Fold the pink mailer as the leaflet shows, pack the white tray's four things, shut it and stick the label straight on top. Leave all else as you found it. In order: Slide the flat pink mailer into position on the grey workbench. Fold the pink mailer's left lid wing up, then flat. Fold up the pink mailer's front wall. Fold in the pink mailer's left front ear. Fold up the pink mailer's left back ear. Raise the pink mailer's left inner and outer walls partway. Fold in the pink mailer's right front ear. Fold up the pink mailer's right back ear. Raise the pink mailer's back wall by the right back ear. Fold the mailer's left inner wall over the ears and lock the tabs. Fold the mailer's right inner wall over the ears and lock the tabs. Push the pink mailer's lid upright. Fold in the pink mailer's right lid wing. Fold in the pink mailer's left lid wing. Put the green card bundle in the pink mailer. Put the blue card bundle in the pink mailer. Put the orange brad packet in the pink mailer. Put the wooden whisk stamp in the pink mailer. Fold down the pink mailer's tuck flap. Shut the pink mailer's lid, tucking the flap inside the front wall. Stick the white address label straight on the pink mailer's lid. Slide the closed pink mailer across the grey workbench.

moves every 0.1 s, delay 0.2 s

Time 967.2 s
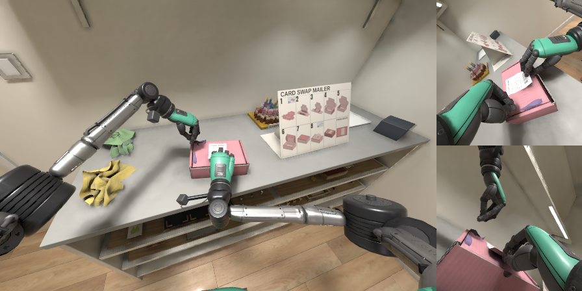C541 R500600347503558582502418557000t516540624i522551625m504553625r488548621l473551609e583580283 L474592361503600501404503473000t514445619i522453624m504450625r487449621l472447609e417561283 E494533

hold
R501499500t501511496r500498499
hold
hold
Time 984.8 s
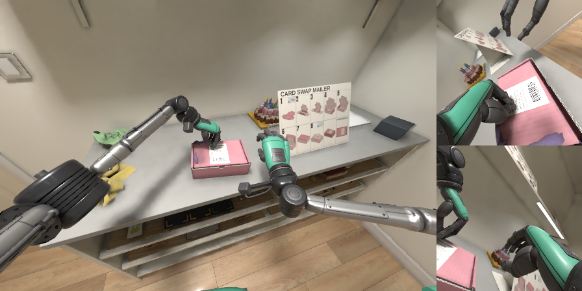C541 R537584347499557582499418557023t515528625i522565625m504565626r487566621l473568609e617557265 L494602366504600501405504470000t516445619i522452624m506451624r487449621l472447609e432562287 E494533

L498506500
L498502499
L499500492
L500500484
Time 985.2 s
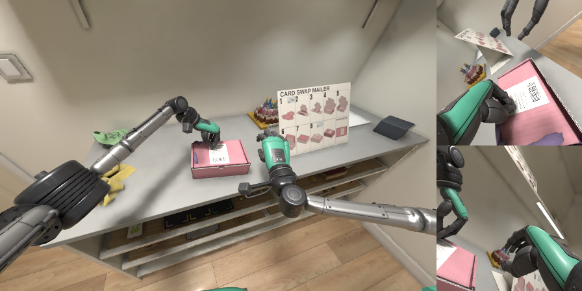C541 R537584347499557582499418557023t515528625i522565625m504565626r487566621l473568609e617557265 L494602366503600501405504470000t516445619i522452624m506451624r487449621l472447609e431562287 E494533

L502501479
L502502480
L502506487
L501510495
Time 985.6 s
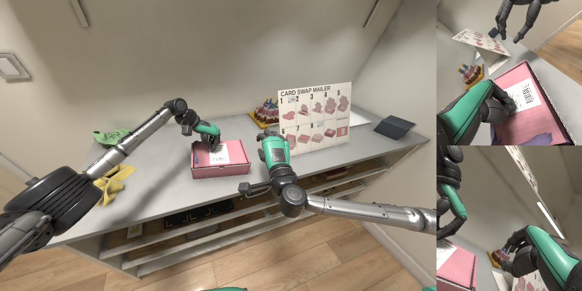C541 R537584347499557582499418557023t515528625i522565625m504565626r487566621l473568609e617557265 L495602359503600500405503470000t516445619i522452624m506451624r487449621l472447609e426566284 E494533

L500511499
L500510499
L500506499
L502501499
